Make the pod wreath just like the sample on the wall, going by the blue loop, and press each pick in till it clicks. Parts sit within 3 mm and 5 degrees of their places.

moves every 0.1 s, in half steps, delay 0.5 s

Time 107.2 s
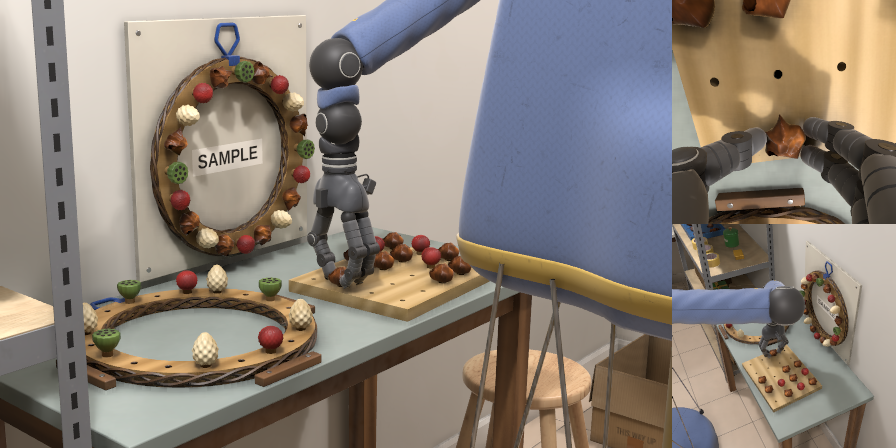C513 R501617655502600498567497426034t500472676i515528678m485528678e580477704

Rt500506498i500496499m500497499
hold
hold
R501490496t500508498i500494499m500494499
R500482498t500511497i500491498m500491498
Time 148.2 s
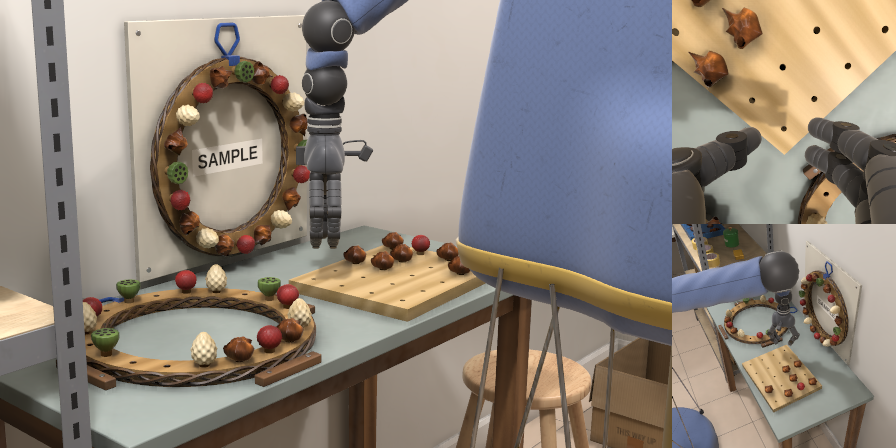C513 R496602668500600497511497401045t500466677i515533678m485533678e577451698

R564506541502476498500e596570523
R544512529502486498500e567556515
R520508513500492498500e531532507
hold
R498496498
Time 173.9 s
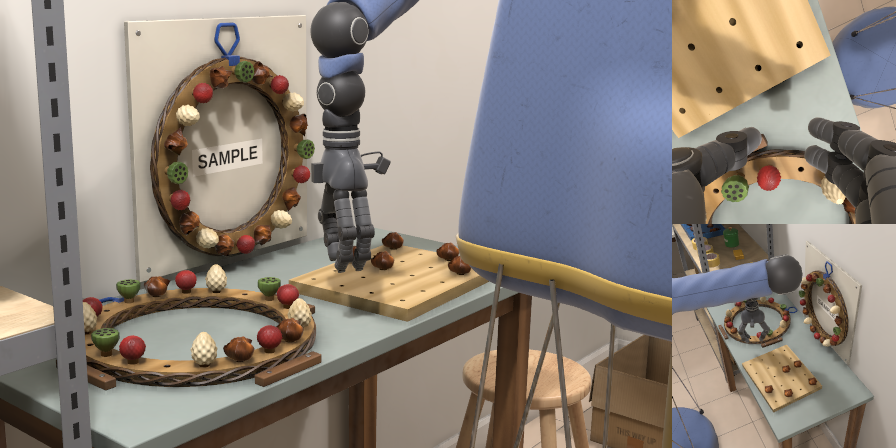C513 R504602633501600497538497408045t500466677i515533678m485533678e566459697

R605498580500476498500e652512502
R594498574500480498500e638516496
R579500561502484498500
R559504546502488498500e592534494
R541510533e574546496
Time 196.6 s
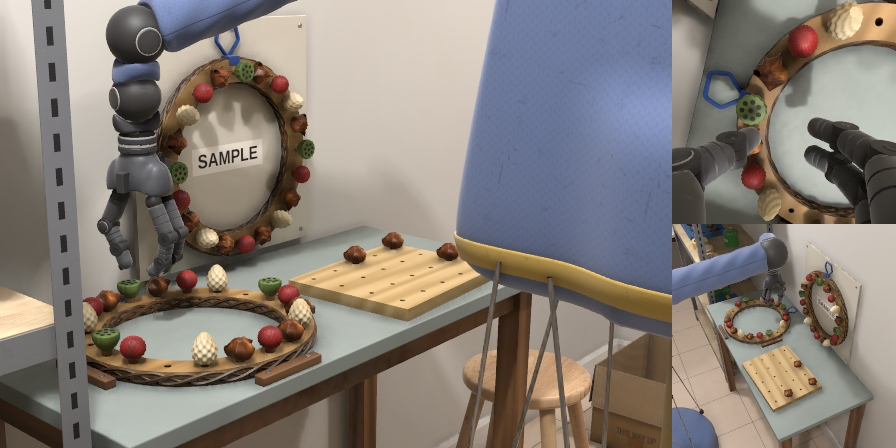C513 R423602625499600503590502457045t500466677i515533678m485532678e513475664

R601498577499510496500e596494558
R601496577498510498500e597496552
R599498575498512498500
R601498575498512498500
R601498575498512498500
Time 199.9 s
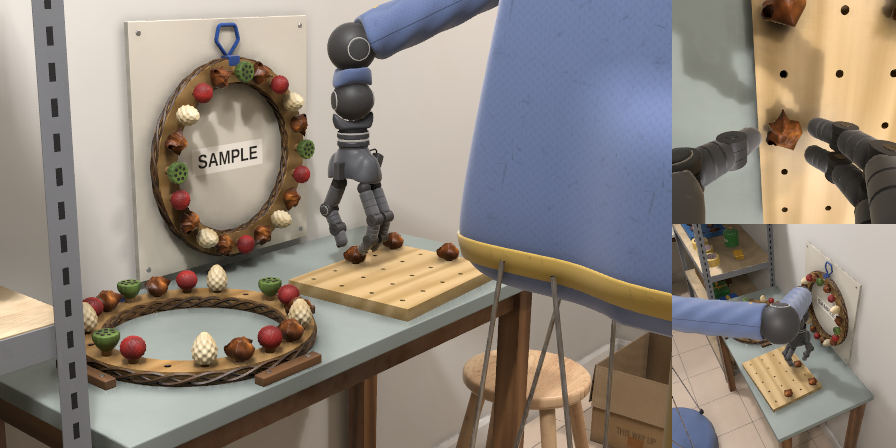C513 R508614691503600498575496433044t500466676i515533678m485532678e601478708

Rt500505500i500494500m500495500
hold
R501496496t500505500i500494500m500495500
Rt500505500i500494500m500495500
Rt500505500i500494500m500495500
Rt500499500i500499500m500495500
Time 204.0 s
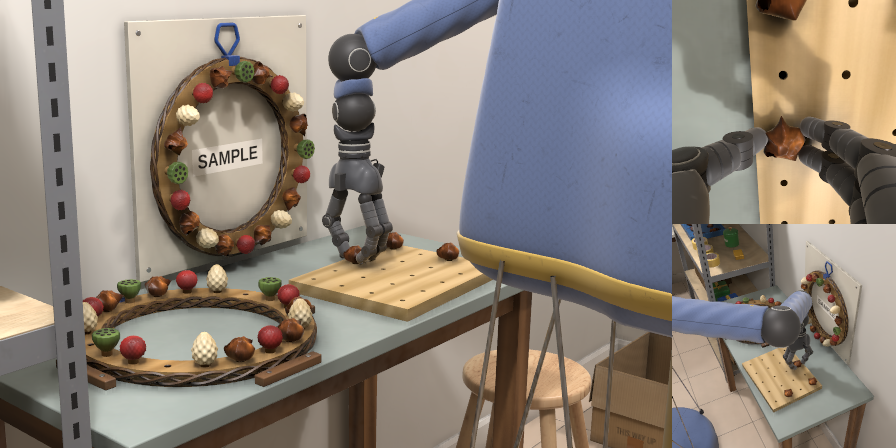C513 R508617690502600498575497433031t500472676i515525679m485526678e601480708

hold
R501490496t500511496i500490497m500491497
R501482496t500514495i500488496m500489496e504490501
R500474498e506486501
R500470498t500515495i500487496m500488496e504486499
R500468498e504484499
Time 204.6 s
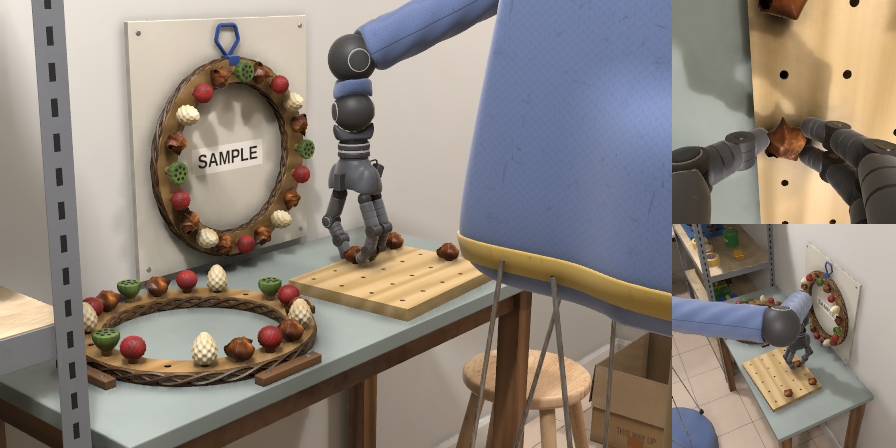C513 R508617691502600498575497433029t500474676i515525678m485527678e600480708

R501462496e506486499
R494444489500502500500e506478499
R488440476500504500500e500478498
R470448445500506500500e474482496
R453466413498508500500e441486491
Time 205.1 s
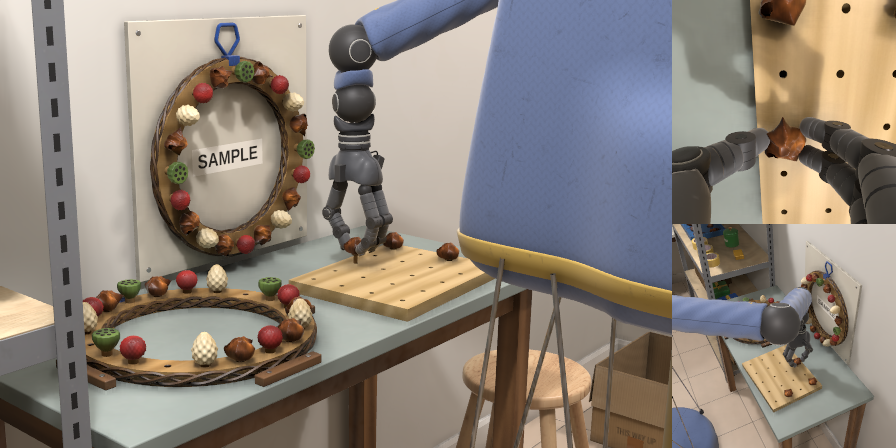C513 R508613690502600498575497433028t500475676i515525678m485526677e601477708

R439486389498512498500
R434492382498514500500
R433496376498514500500
R435498376498516500500e401510476
R435500376498518502500
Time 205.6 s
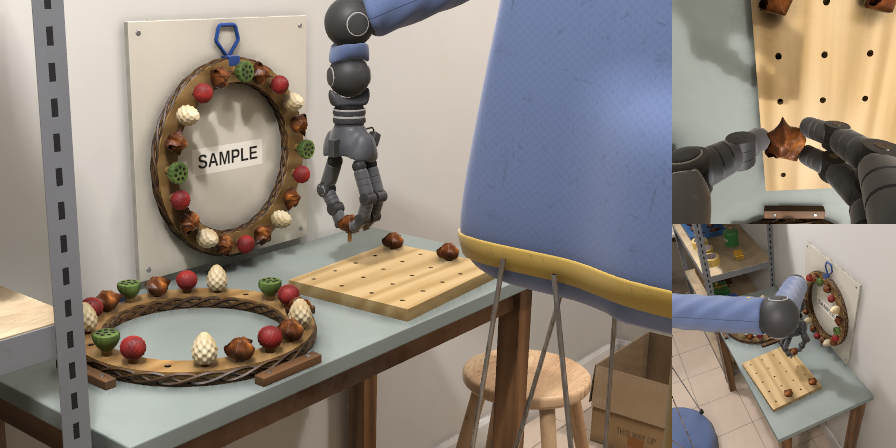C513 R504600683502600498572497431028t500475676i515525678m485526677e601471707

R433496376498518502500
R433498376498518502500e399518462
R433498376498518502500e398514455
R432498378498518502500
R433496376498518502500
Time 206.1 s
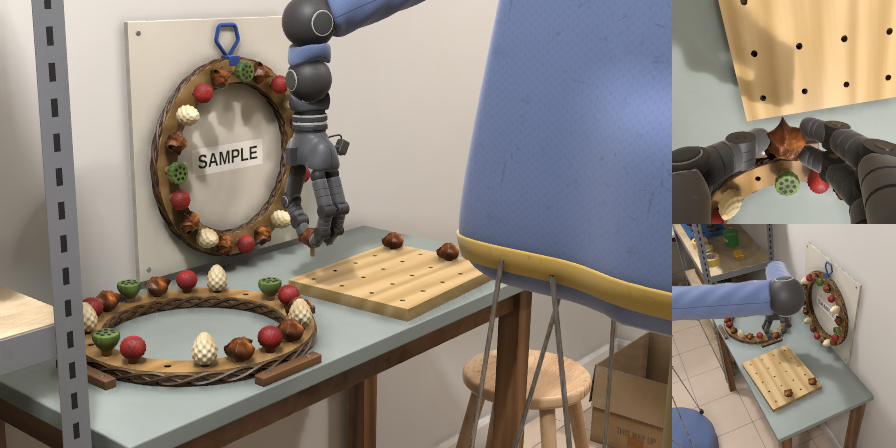C513 R487599652502600496562496422028t500475676i515525678m485526677e576472702

R435498376498518502500
R435498376498518502500e407520438
R434498378498516502500e406516430
R433498376498516502500e408518427
R433498376498514502500e407490412
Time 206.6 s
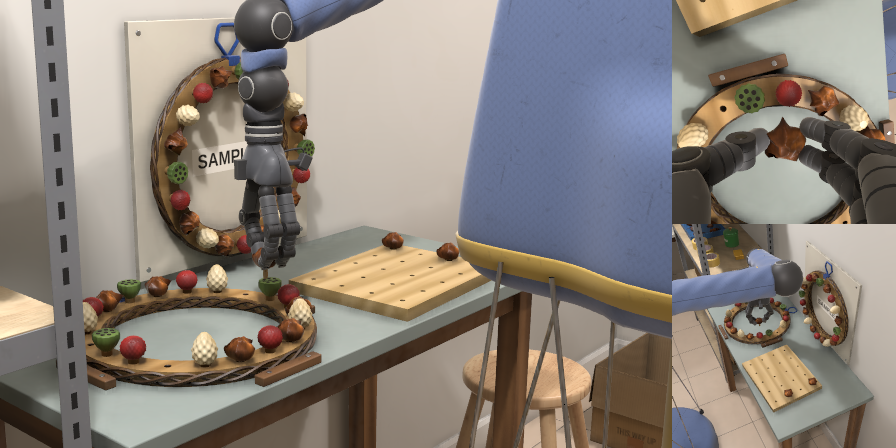C513 R468599620500600495548495413028t500475676i515525678m485526677e548475691

R436500380498514502500e413478409
R442498394500512502500e426490417
R452504409498508502500e444516434
R467520438498506502500
R481532465
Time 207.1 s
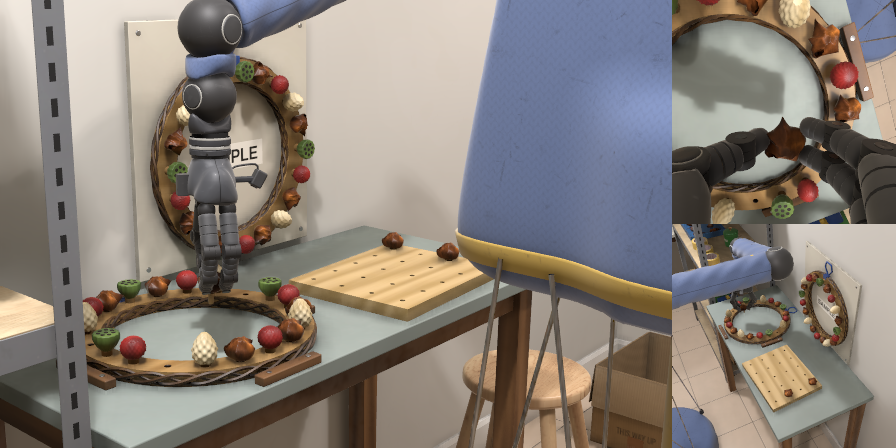C513 R451600587499600493534494406028t500475676i515525678m485526677e521479673

R494526485
hold
hold
hold
hold
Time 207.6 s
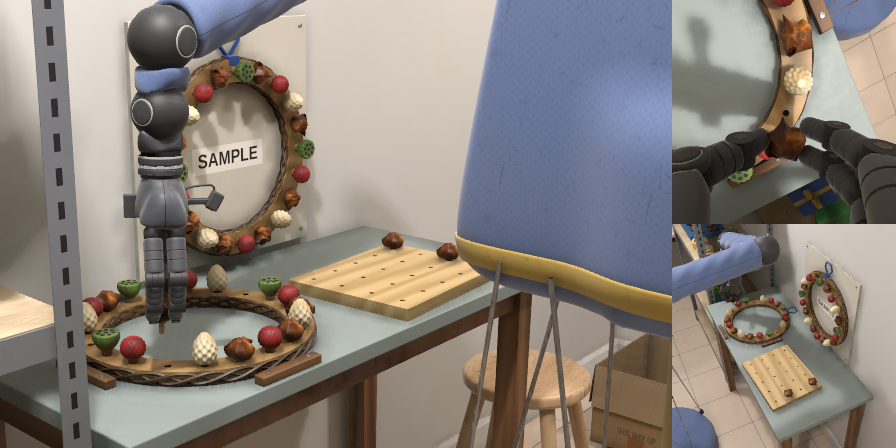C513 R438603565499600492526493404028t500475676i515525678m485526677e503479652

hold
hold
R500500498
hold
hold
hold
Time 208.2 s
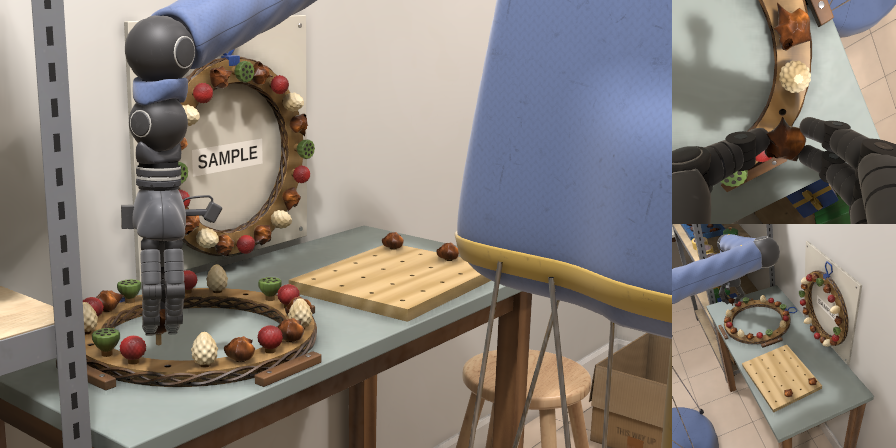C513 R438605564498600492526493404028t500475676i515525678m485526677e501482651

R512502502
R520508503
R516516503
R506522499
R501526496
R499528496
R500524498
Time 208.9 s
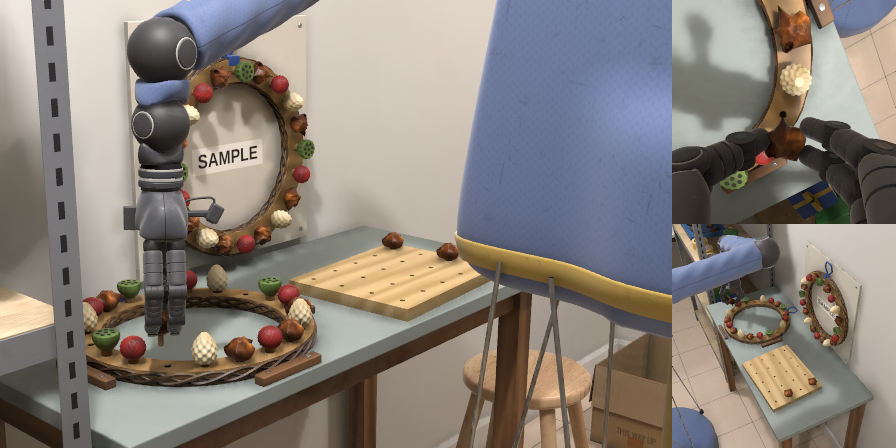C513 R439606564498600492526493404028t500475676i515525678m485526677e502482652

R500516498
R500506498500500502500
hold
hold
R500498498
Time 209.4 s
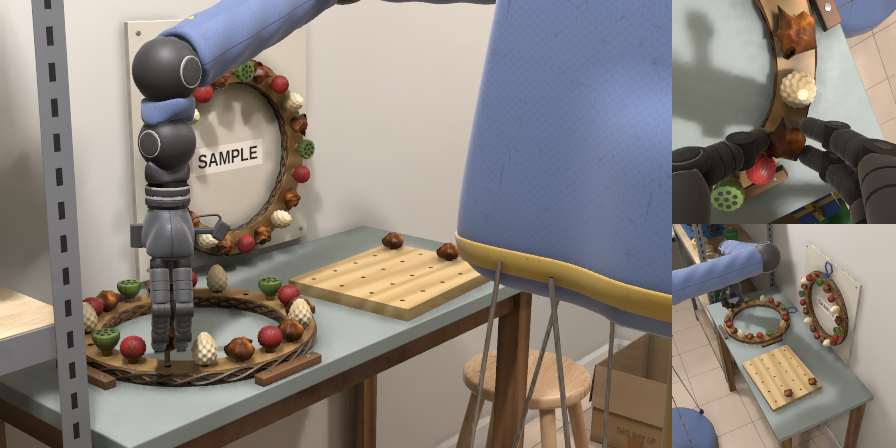C513 R440612565498600492526493404028t500475676i515525678m485526677e502487652

R500500498t500511497i500491498m500491498
R501508496t500504499i500497499m500497499
R501516496t500499500i500501500m500501500
R501514496t500498500i500502500m500502500
Rt500497500i500503500m500503500
R500500498t500497500i500503500m500503500
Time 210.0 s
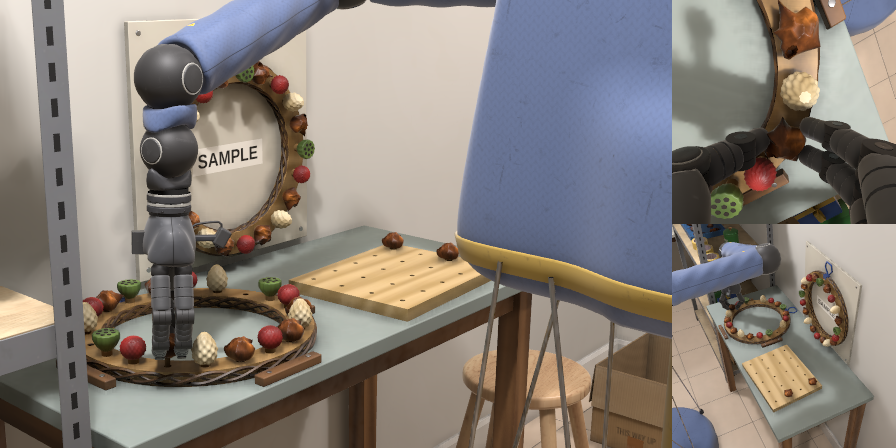C513 R440614565497600492526493404028t500475676i515525678m485526677e502488653

Rm500502500
R500496498t500498500i500502500
R500490498t500498500e498492500
R500476500
R499462504
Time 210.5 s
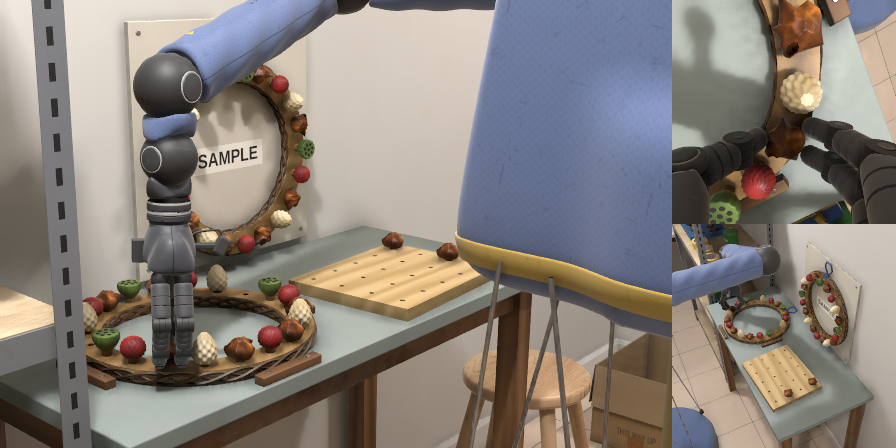C513 R440617564497600492526493404034t500472677i515528678m485529678e502490652

R493462519
R486472534
R489488533
R493500519
R497514506
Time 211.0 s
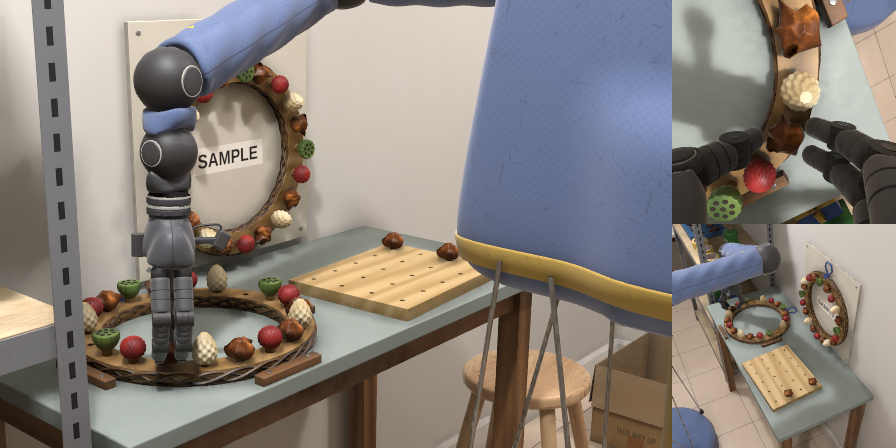C513 R440614565497600492526493404039t500468677i515530678m485530678e502488652

R498520498
R501516496
Ri500502501
Ri500503502
Rm500501501
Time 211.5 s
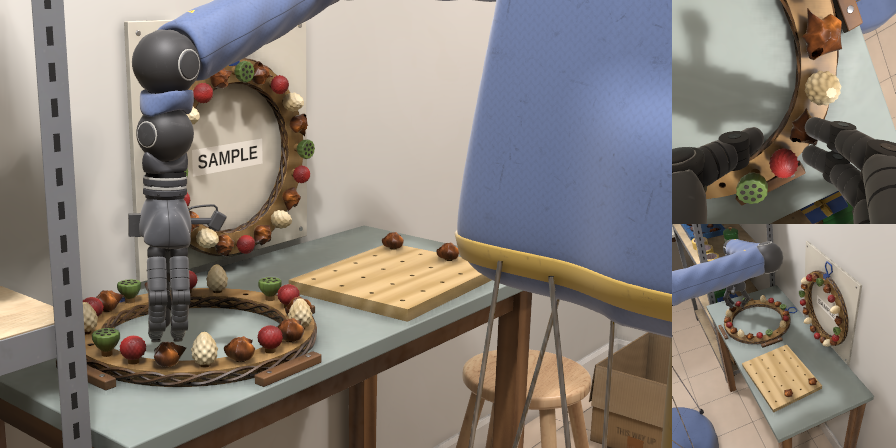C513 R438610571497600492526493404040t500468677i515530678m485530678e505485656

R500508498t500498500i500506503m500503501
R504486503i500507503m500504501e500484498
R509458509504500501500i500507503e507462507
R525446532504498501500i500502501
R541454561502496500500i500499499m500500499
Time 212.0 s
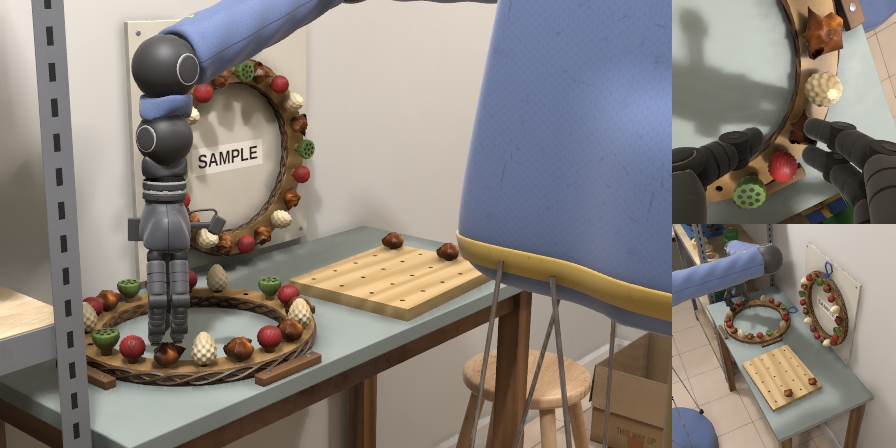C513 R438611571498600491526492404039t500468677i515528676m485530678e505486656

R558482590500494498500i500498499
R566490608500492498500i500498499m500499500e580482580
R571498615502490498500e587482579
R571498611502490498500e591482575
R571498611502490498500e596488572
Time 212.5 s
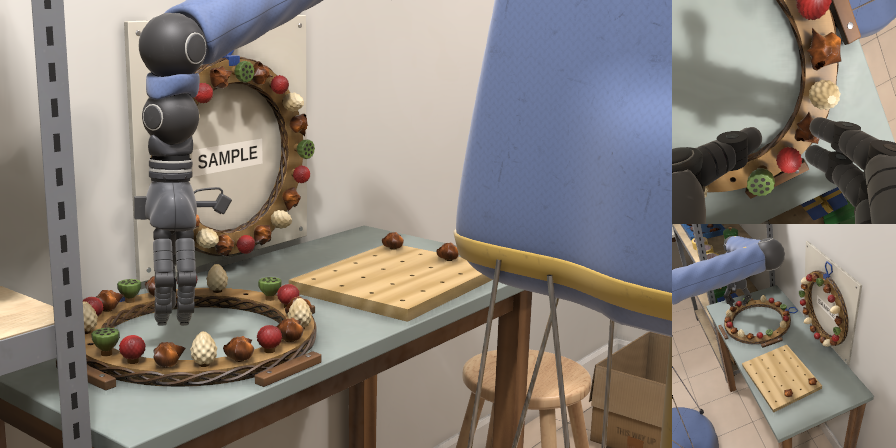C513 R441604576497600492527493404046t500466677i515535679m485533679e507480659

R571496613502488498500e597488566
R571500613502488498500e603488565
R571498613502488498500e599486554
R571498613502488498500e601490551
R569498612502488498500e600488544
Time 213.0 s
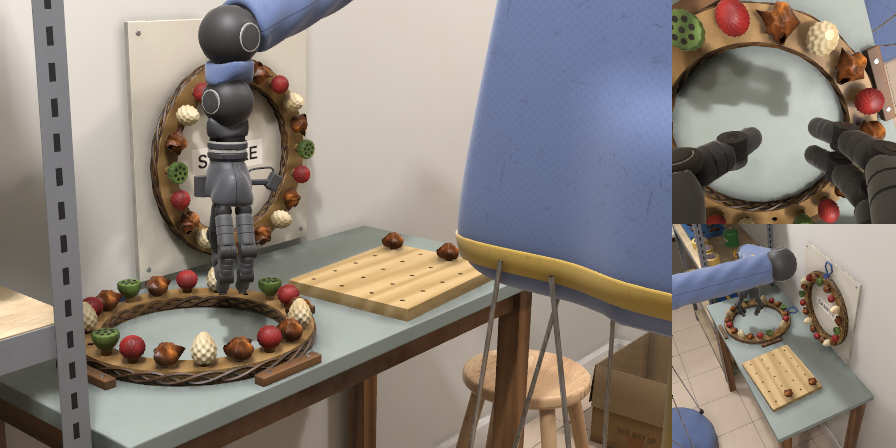C513 R459602605498600493535494406044t500466677i515533678m485532678e529475679

R571498613502486498500e605488541
R569496612502486498500e600492534
R571498613502488498500e600494530
R571498613502488498500e599494526
R571498613502488498500e598496522
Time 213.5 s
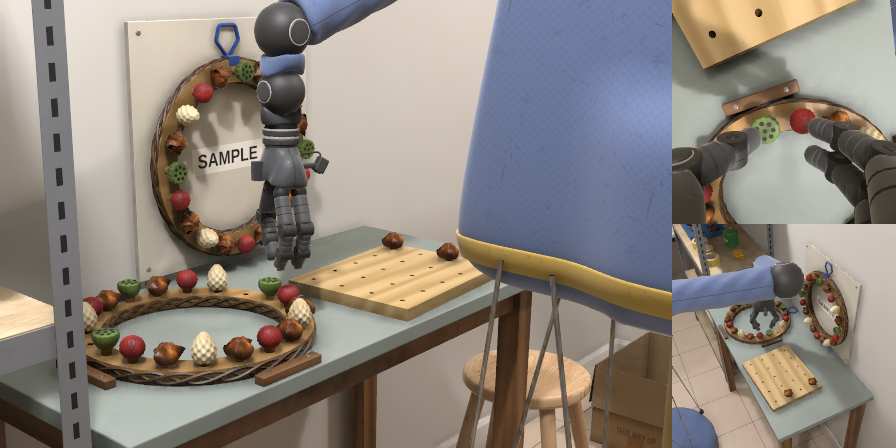C513 R478602636499600494545495411044t500466677i515533678m485532678e556471695

R569496610502488498500e593496517
R569498610504488499500e587496512
R569496612504490499500e586498510
R569498610502490498500e580500507
R569496610502490498500e576498504
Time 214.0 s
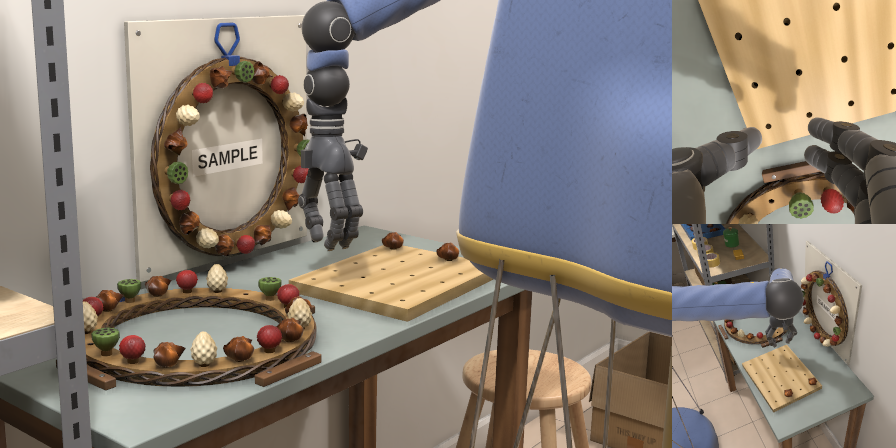C513 R497602666501600495555495417044t500466677i515533678m485532678e584468704

R561498597502492500500e572514503
R555498586504494501500e566534505
R542504565504496499500e546532503
R531510547502498498500
R516508525
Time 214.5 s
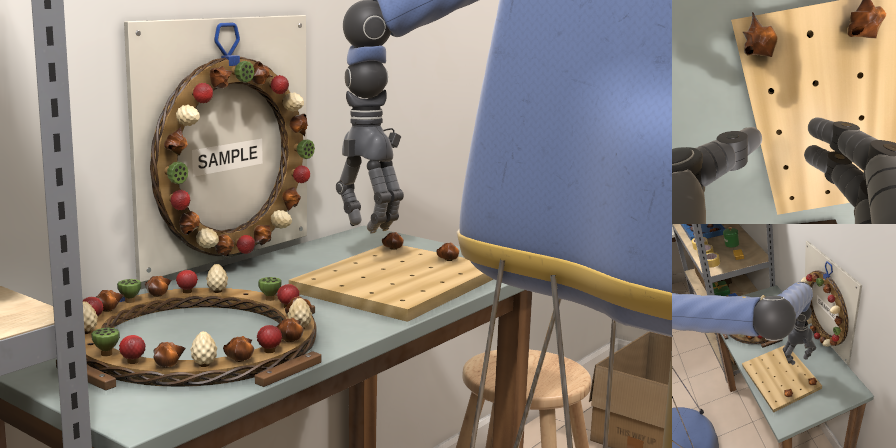C513 R515602696502600496564496423044t500466677i515533678m485532678e608466707

hold
hold
hold
hold
hold
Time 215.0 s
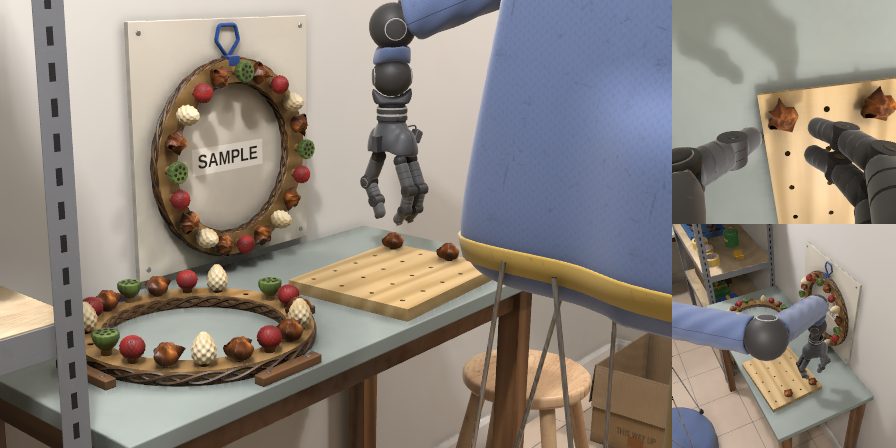C513 R527604716502600497567497426044t500466677i515533678m485532678e623471708

hold
R499496496
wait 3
R500514498
R502532498
R502550498
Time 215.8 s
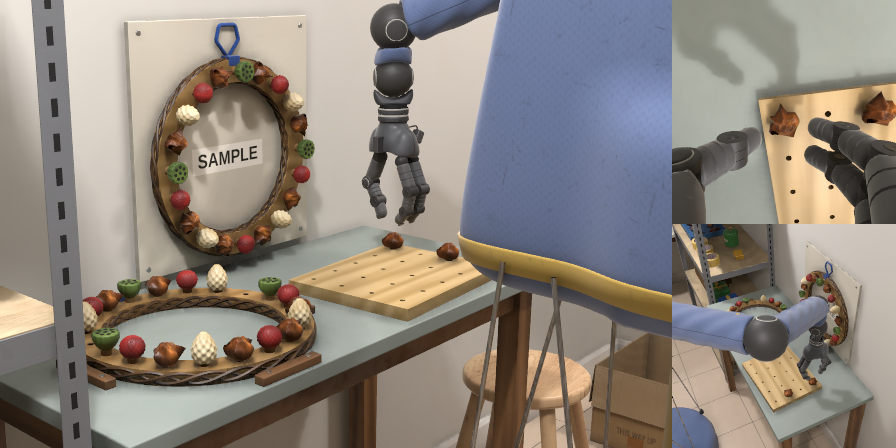C513 R527604716502600498567497426044t500466677i515533678m485532678e624471708

R500552498
R500540498
R500522498
R501508496
hold
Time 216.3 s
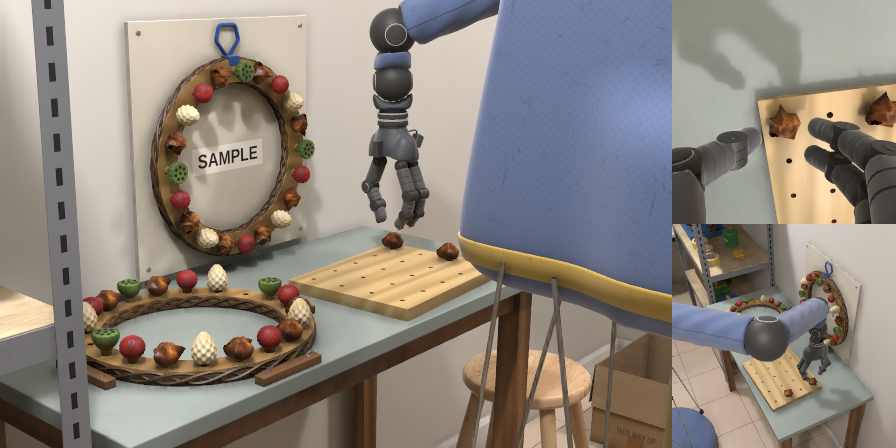C513 R527608716502600498567497426044t500466677i515533678m485532678e623473708

hold
hold
Rt500505500i500495500m500494500
hold
Rt500505500i500495500m500494500
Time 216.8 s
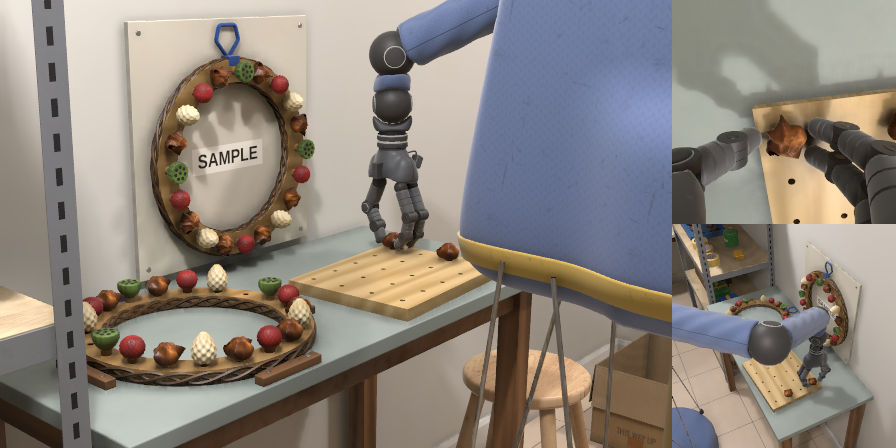C513 R527617716502600498567497426044t500466677i515533678m485532678e621478708

Rt500505500i500495500m500494500
Rt500505500i500495500m500494500
Rt500501500i500499500m500499500
Rt500504499i500498499m500497499
Rt500507497i500496498m500495497
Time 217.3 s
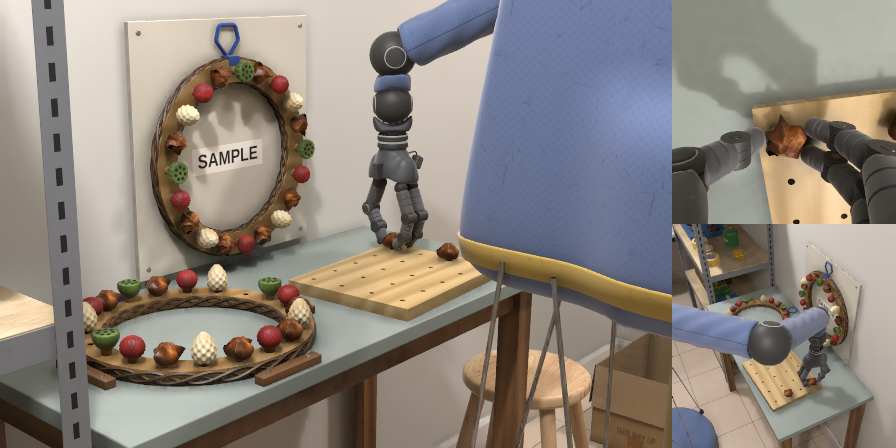C513 R527617716502600498567497426035t500471677i515529678m485527678e621478708

Rt500509497i500494498m500493497
Rt500508497
hold
Ri500494499
Rt500508498
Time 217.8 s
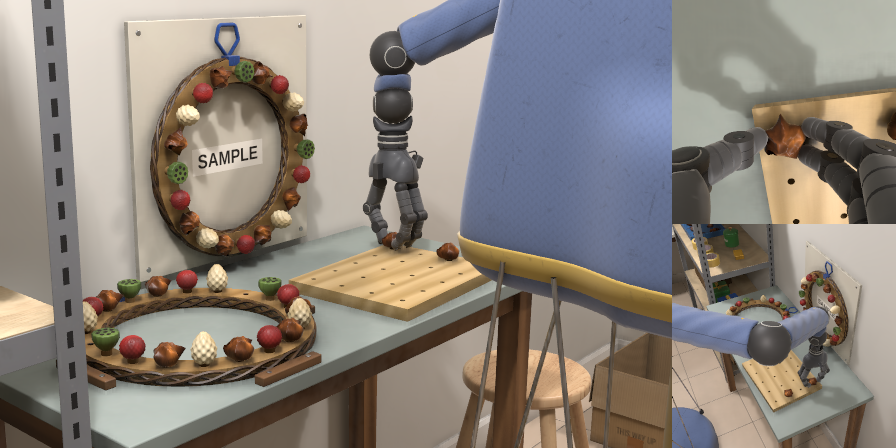C513 R527617716502600498567497426031t500472677i515527678m485525679e621478708

hold
hold
R500488498t500512496i500491497m500490497e498496500
R500480498t500516495i500489497m500487497e498490500
R498474498
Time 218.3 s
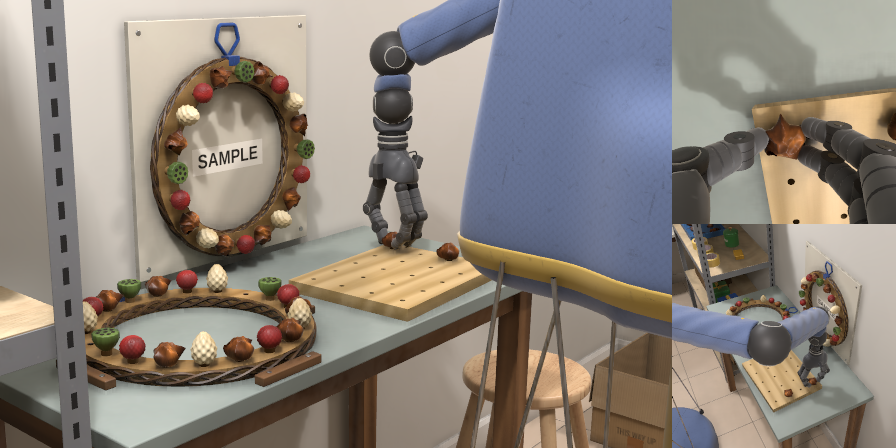C513 R527617716502600498567497426030t500473676i515526678m485525678e621478708

R501472496i500489497
R501468496m500487496
R498460498
R491448491500502500500
R483442477500508500500
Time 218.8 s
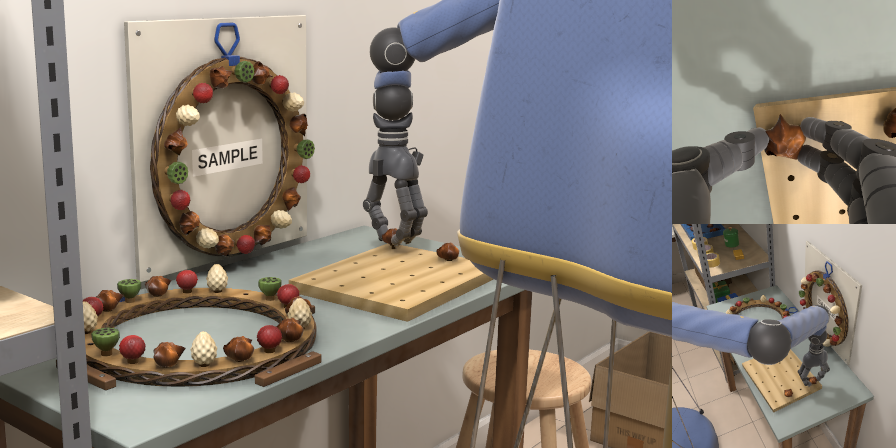C513 R528615716502600498567497426029t500474676i515525678m485524678e621477708

R459450453500518500500e466482499
R434466429500526498500e437488500
R416484407500536498500e417502501
R407494400502542500500e409508498
R407498398502546500500e404508495
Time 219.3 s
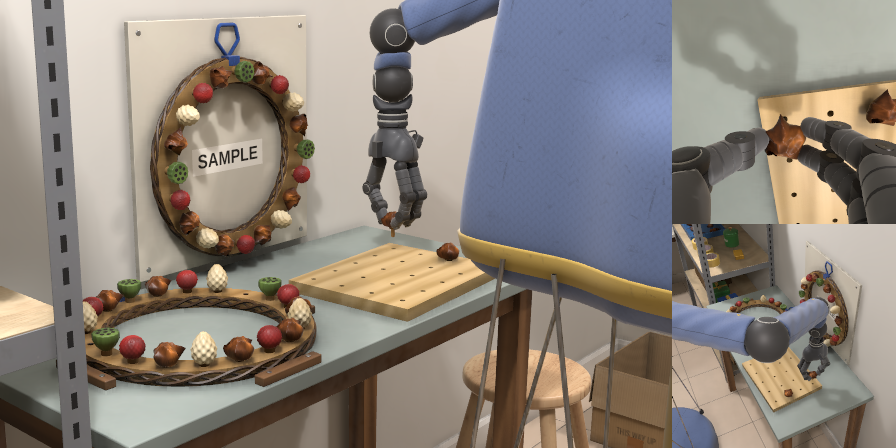C513 R527605715501600498566497425029t500474676i515525678m485524678e623473708

R409498398500550502500e402516490
R407496398500552502500e403518488
R407496396500552502500e397522484
R407496396502552500500e394520479
R407498398502552500500e391518472
